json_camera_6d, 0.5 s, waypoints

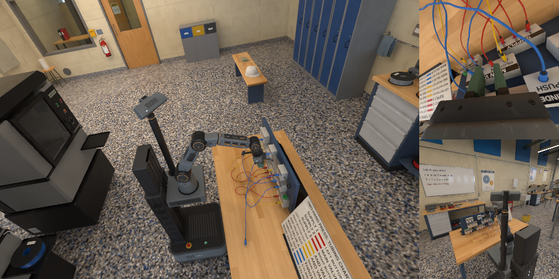R 341 164 1386, 36 74 57, 25 -67 70, 20. Base. Camera 1327, -15 -74 -65
{"arm": {"position": [0.341, 0.164, 1.386], "rotation": [-0.898, 0.108, 0.427, 0.253, -0.668, 0.700], "gripper": 0.020}, "base": [0.000, 0.000, 0.000]}

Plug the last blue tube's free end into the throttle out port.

{"arm": {"position": [0.281, 0.266, 1.279], "rotation": [-0.609, -0.239, 0.756, 0.737, -0.524, 0.428], "gripper": 0.020}, "base": [0.000, 0.000, 0.000]}
